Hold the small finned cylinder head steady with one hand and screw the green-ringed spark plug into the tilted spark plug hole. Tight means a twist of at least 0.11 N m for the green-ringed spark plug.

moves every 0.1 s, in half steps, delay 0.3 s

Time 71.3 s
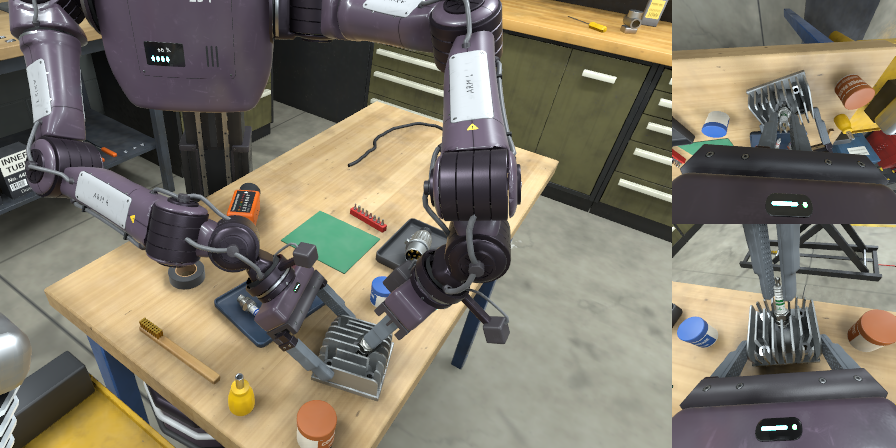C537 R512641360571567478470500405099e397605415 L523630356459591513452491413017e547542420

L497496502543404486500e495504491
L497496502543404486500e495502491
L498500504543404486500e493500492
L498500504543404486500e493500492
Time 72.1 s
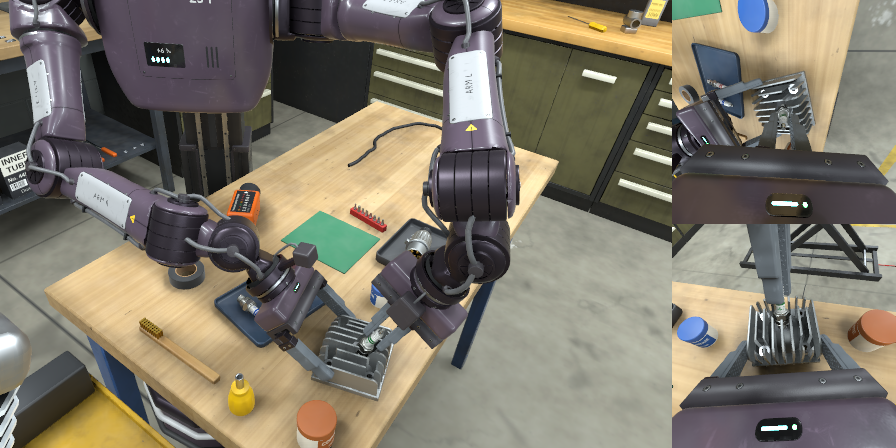C537 R512641360571567478470500405099e397605415 L523630357460591513575541448017e547542420

L497498502541404487500e494498494
L498498504540410488500
L497498502525444492500
L498500504
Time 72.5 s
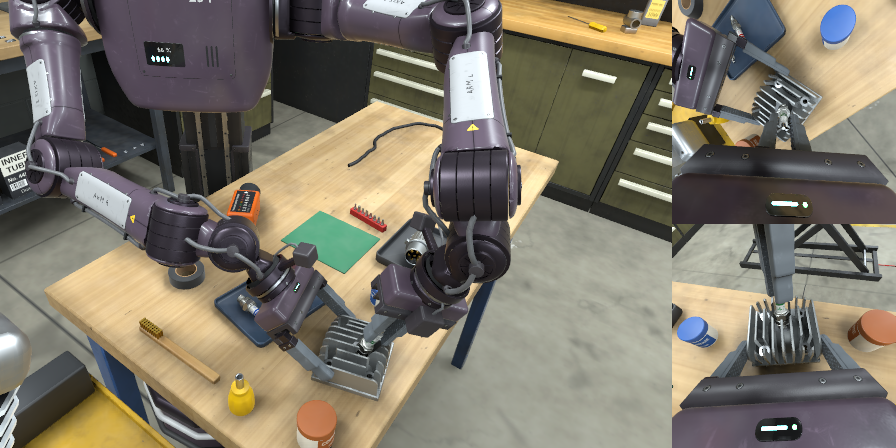C537 R512641360571567478470500405099e397605415 L523630357460591513588534534017e548543421

L497496502500498500500
L498496504500500500483
L498498504
hold
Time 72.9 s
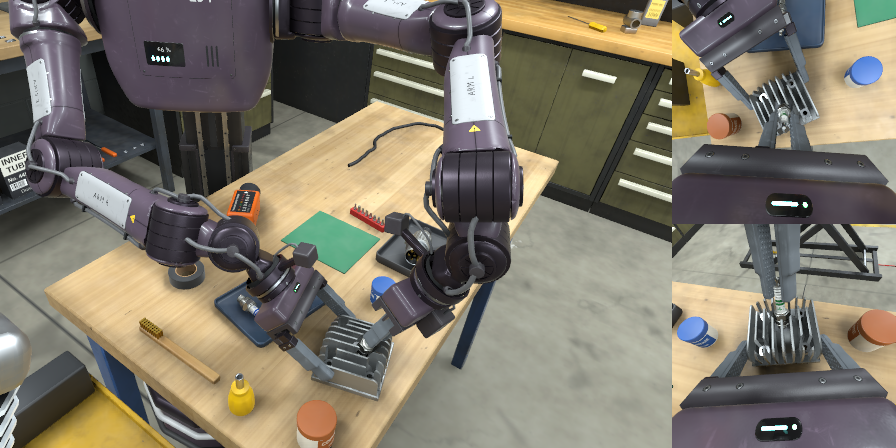C537 R512641360571567478470500405099e397605415 L523630356460591513572522566017e548544420

hold
hold
hold
L498498504497506502500e494496494
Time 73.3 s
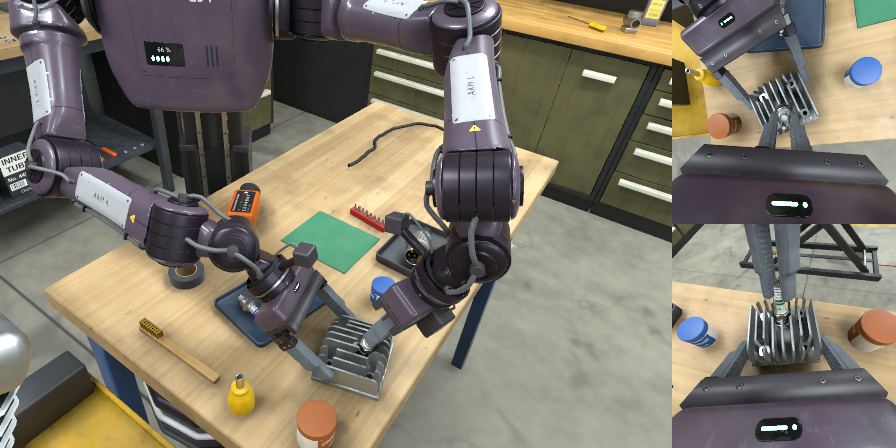C537 R512641360571567478470500405099e397605415 L523630357460591513572522566011e547544420

L498498504481540507500e490486494
L498498504465578511500
L498498504459594513500
L498498504458594511500
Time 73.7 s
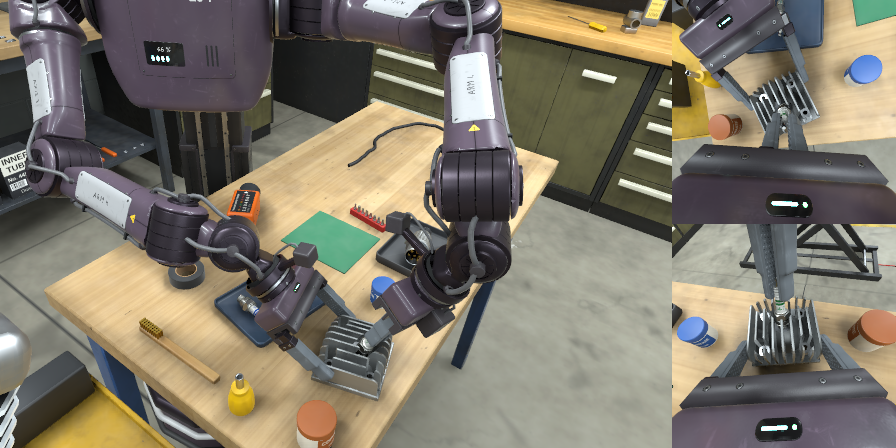C537 R512641360571567478470500405099e397604415 L523630357459590513579528555011e547542420

L498498504456596512500
L498498504457596514500e494498494
L498498504457596514500
L498498504457596514500e493504492
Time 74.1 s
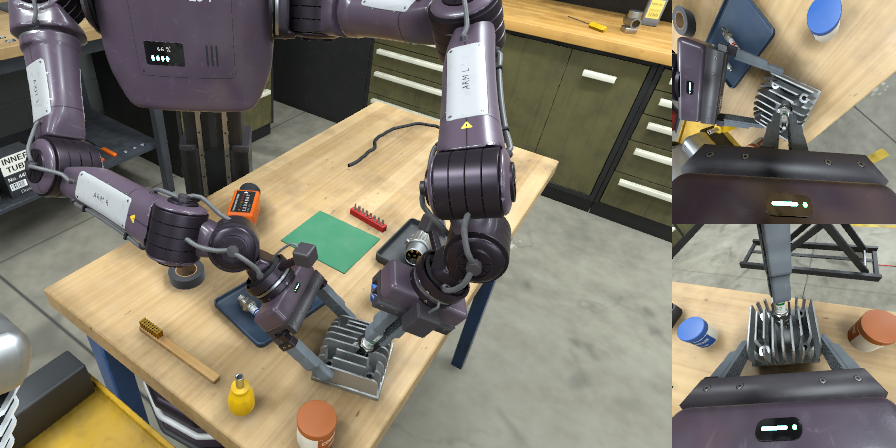C537 R512641360571567478470500405099e397604415 L523630357460591513588542479011e547538421

L498498504457596514500e496508493
L498498504457596514500e493504492
L499498503457596514500e489502490
L499498503457596514500e492506491
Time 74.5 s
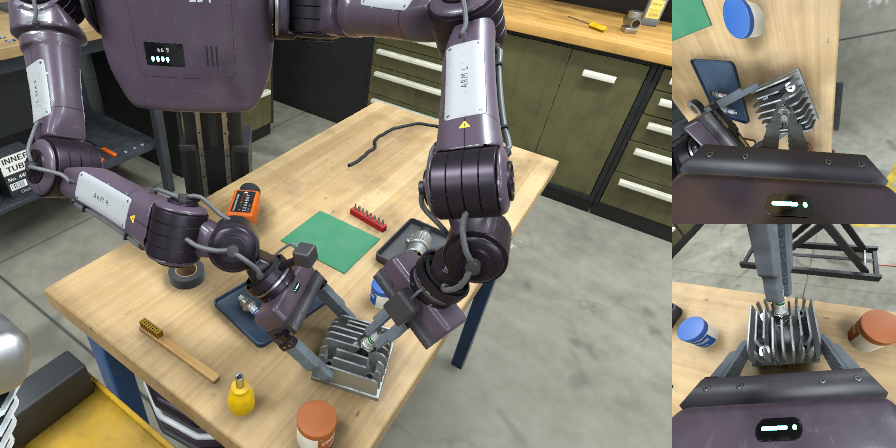C537 R512641360571567478470500405099e397605415 L523630357459590513544532416011e547538421

L499498503456594512500
L498498504456596512500e494506494
L499498503457596514500
L498498501457596514500e493502492
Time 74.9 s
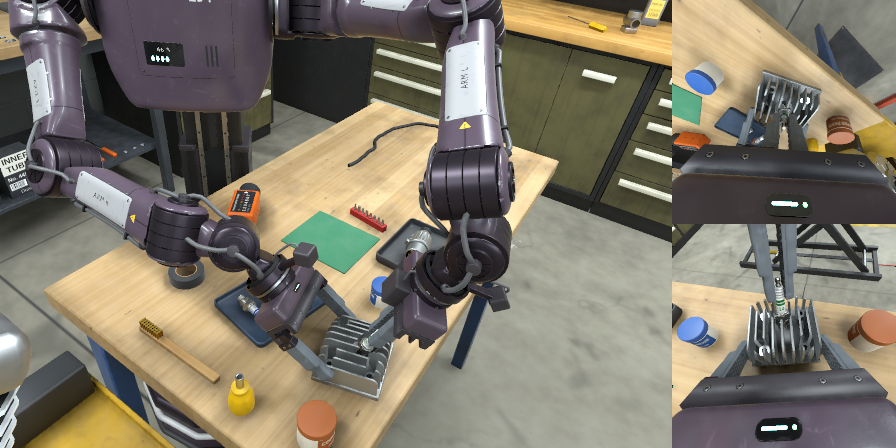C537 R512641360571567478470500405099e397605415 L523630357459591513473501404011e547538421

L497498502456596512500e490504492
L497498502456596512500e494504494
L497498502457596514500e496508493
L497498502457596514500
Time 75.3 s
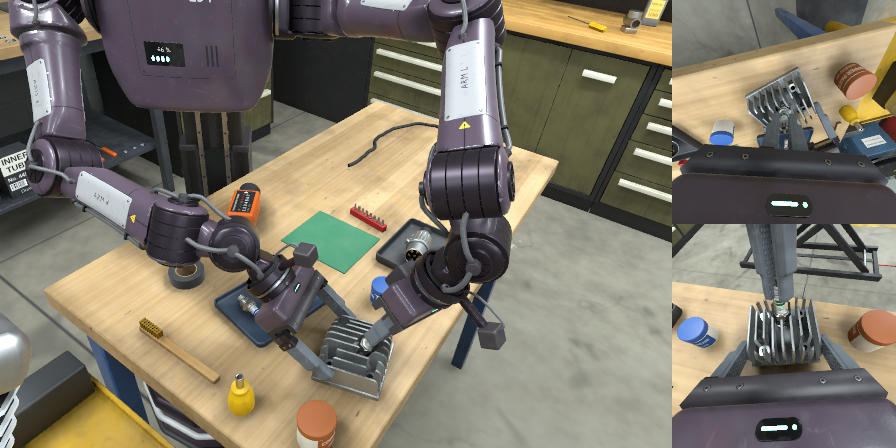C537 R512641360571567478470500405099e397605415 L523630357460591513418471451011e547538420

L497498502457596514500e493500492
L497498502455596515500e494504494
L497498502455596515500e498504497
L497498502457596514500e493504492
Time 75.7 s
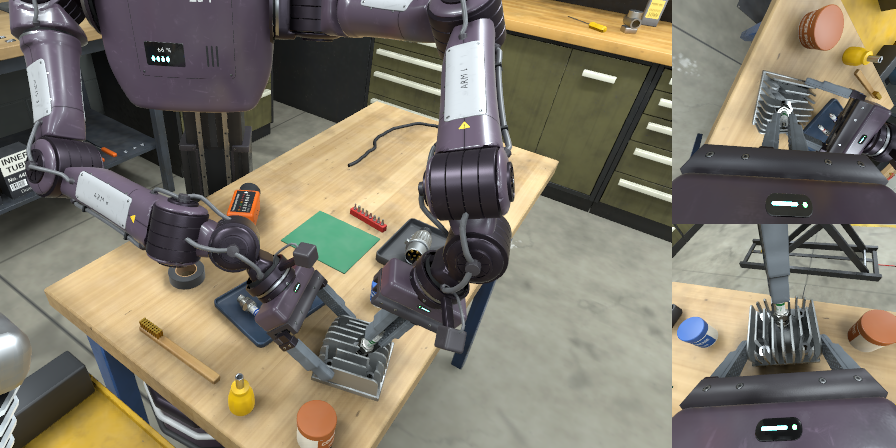C537 R512641360571567478470500405099e397605415 L523630357460591513414458528011e546538420

L497498502457596514500e493504492
L497498502459590513514
L497498502475556508506
hold
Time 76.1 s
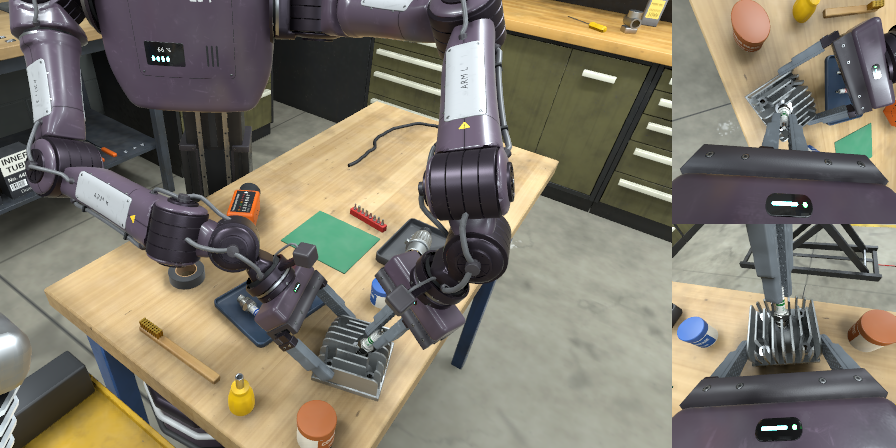C537 R512641360571567478470500405099e397605415 L523630357460591513454468583011e546538420

L498498504498502501500
hold
hold
hold
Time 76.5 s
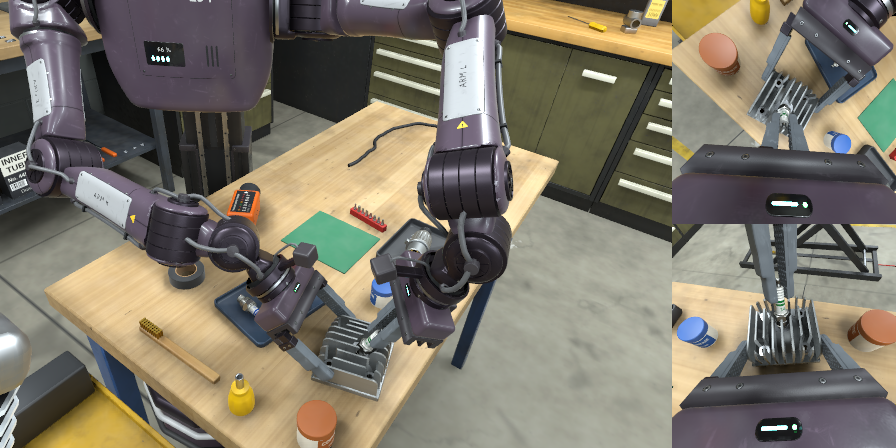C537 R512641360571567478470500405099e397605415 L523630357460591513487480597017e546537420

hold
L497498502518460494500
L497498502537420487500
L498498504543404486500
L498498504543404486500
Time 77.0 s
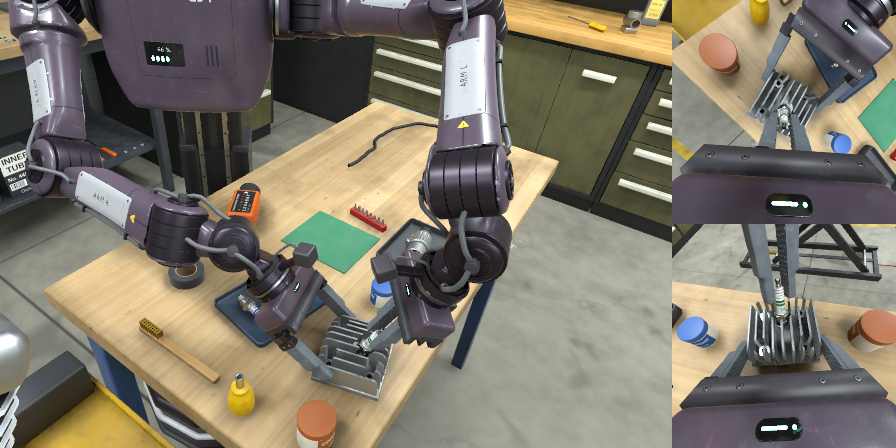C537 R512641360571567478470500405099e397605415 L523630357459591513483479596017e547538421

L499498503543404486500
L498498504543404486500e493510492
L498498504543404486500e493502492
L498498504541406487500e491498493
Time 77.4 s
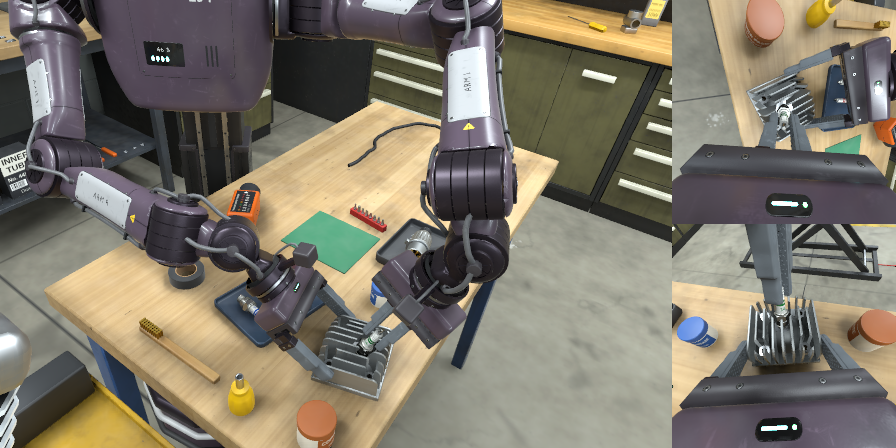C537 R512641360571567478470500405099e397605415 L523630357460591513424459550017e547542420

L497498502541404487500
L498498504543404486500e496504493
L498500504543404486500
L497498502543404486500e490500492
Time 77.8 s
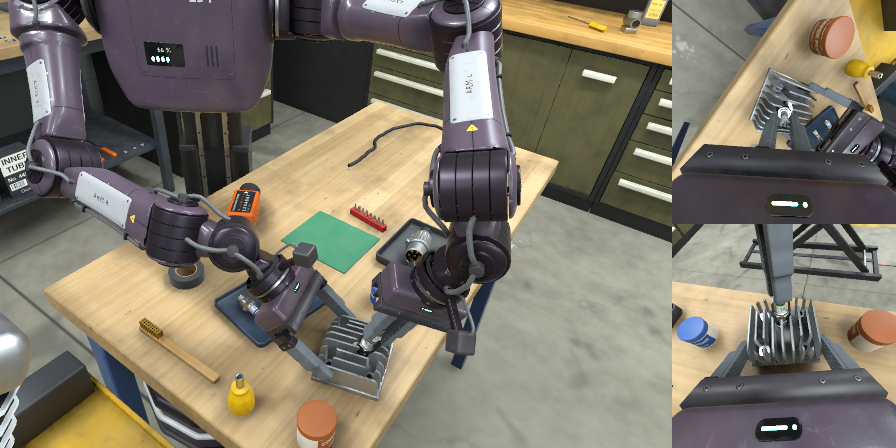C537 R512641360571567478470500405099e397605415 L523630357459590513411463474017e548543421

L498498504543404486500e491494493
L497496502543404486500
L498498504543404486500e495506491
L498498504543404486500e493496492
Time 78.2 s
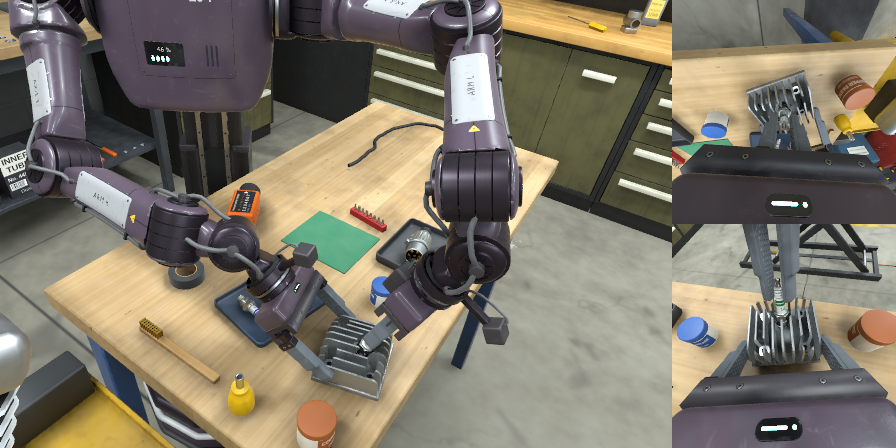C537 R512641360571567478470500405099e397605415 L523630357459590513453491412017e548542421

L498498504543406486500
L498498504543406486500e492504491
L497498502543404486500e492498491
L497498502543404486500e495500491
